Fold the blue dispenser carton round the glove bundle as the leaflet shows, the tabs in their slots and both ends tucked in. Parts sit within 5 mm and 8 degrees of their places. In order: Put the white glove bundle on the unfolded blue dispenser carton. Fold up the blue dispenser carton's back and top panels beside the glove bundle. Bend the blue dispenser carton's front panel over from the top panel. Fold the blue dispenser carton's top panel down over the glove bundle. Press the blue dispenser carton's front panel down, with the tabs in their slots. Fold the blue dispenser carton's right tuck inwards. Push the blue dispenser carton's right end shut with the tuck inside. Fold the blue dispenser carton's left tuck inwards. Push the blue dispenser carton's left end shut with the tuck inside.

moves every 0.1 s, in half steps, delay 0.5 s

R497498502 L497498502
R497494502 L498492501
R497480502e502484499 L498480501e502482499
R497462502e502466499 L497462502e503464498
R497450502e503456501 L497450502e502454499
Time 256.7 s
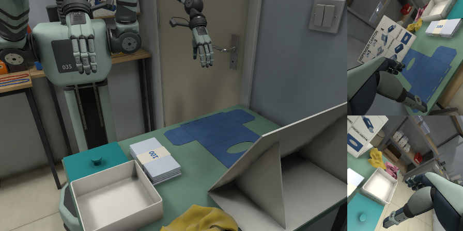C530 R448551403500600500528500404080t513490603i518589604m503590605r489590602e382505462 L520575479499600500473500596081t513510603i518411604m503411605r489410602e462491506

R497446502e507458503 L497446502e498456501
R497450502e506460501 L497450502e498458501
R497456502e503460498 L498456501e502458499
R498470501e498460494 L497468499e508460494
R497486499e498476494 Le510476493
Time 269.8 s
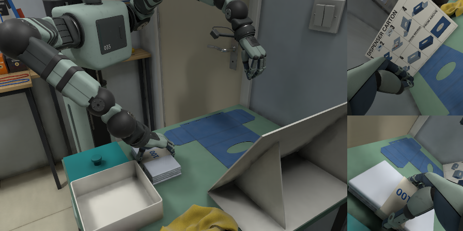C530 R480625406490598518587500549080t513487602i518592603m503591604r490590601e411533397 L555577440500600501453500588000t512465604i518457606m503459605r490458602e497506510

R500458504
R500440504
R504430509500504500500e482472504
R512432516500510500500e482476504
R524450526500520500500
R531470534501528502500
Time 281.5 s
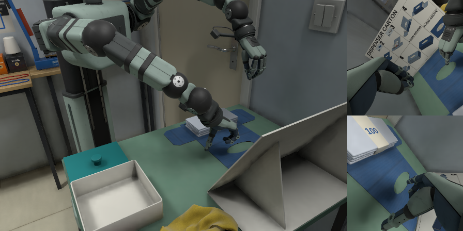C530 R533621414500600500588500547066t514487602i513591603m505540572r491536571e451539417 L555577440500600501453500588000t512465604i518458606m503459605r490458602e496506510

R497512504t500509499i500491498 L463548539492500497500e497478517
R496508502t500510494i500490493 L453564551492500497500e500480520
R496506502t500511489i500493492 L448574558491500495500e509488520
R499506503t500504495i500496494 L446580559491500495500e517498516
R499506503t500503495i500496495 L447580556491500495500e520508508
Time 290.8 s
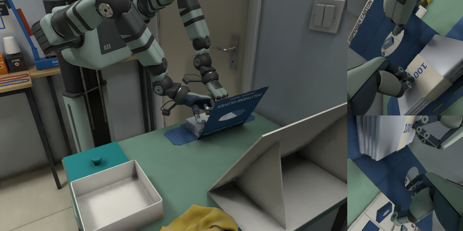C530 R527609426541549423588500547026t513513592i513566592m505538552r492537547e458518435 L535621462507599487454515587000t511464601i519460605m503460604r490458602e505513512

L502454490t499515502i501486503m498484503r500490500
L505432478503500501500t500521502i501480502m499481501r500481500
L509418463505502502500i499482500m500487499r501485500
L514412449506504504500m502491499r500489500
L516410441506504504500i498495499m500495499
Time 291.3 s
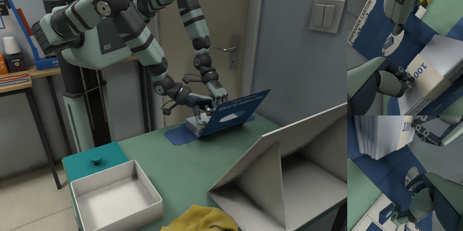C530 R527610425541551424588500547026t513513592i513566592m505538552r492537547e457518434 L535620463507599488454514587000t511464601i519459605m503459605r490458602e504512512

L519408438508504503500t501501500m501497499
L518414434509504505500t501500500i499500499
L512424432509504505500t501499501
L507446430506504504500t501499501m501500500
L504462425505504502500t501499501
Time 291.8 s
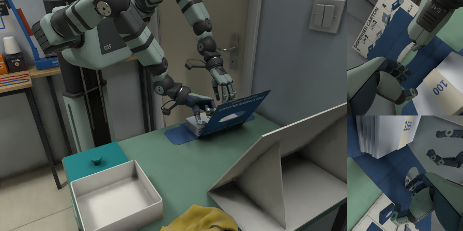C530 R527610426541551424588500547026t514513591i513566592m505538552r492537547e457518434 L537603455505599491455510589033t511484603i519439607m502440606r490439602e497502514

L500480425505504502500
L497488424505504502500
L496494436
L496494449503502501500
L496494473
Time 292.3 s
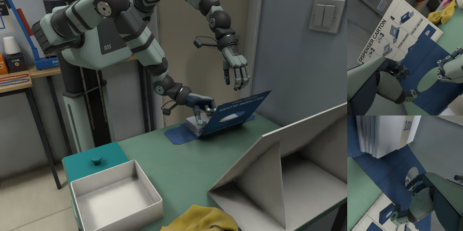C530 R527610425541551424588500547026t514513591i513566592m505538552r492537547e457518434 L542583437500600498458502591035t512485604i518437605m503437605r489437602e494501512

hold
R499498503 L499498503
hold
hold
hold
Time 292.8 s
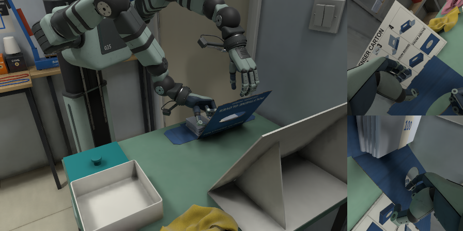C530 R527610425541551424588500547026t514513591i513566592m505538552r492537547e457518434 L542580419498600503461497592035t512484604i518437605m504437605r489437602e496517502

hold
L498498505
hold
hold
hold
L497508504
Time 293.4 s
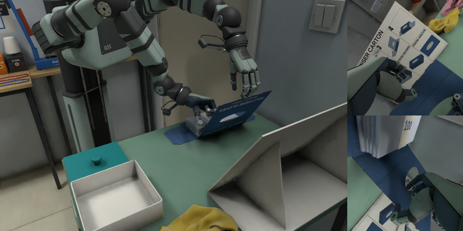C530 R527610425541551424588500547026t514513591i513566592m505538552r492537547e457518434 L542580417498600503461497592035t512484604i518437605m504437605r489437602e496519501

L498518501
L497526499
L496528502
L494530505
L495526509
L495520509
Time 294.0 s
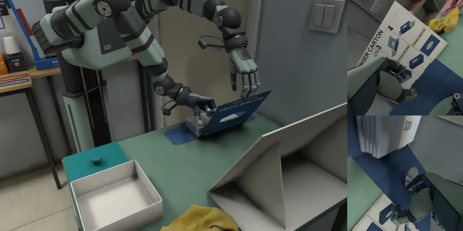C530 R527610425541551424588500547026t514513591i513566592m505538552r492537547e457518434 L542581418498600503461497592035t512484604i518437605m504437605r489437602e496519501

L495514509
L494508507
hold
Rt501512497i502489496
hold
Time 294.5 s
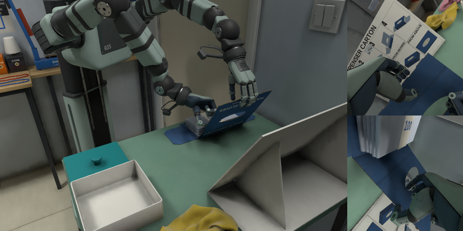C530 R527610425541551424588500547026t514513591i513566592m505538552r492537547e457518434 L541588418498600503461497592035t512484604i518437605m504437605r489437602e496521500

Lt500499500i500502500m500502500r500502500
Lt500496500i500505500m500505500r500505500
Lm500505500r500505500
Lt500496500i500505500m500505500r500505500
Lt500496500i500505500m500505500r500505500
